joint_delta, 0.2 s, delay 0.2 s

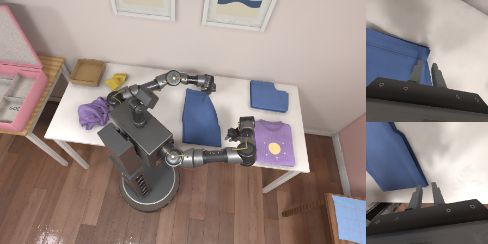R joints 111 49 -121 94 -71 32 -77, 492 -361 880, -20 27 -94, 49 -80 -34, 24. L joints 100 -17 -125 39 -67 16 13, 701 7 876, 32 10 -94, 64 -75 14, 24. Torso joints 644. Base. Camera -252 -567 2344, 37 31 -88, 70 -71 4

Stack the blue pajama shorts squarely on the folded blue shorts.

R508490504508501495556540 L512513528534474486541540
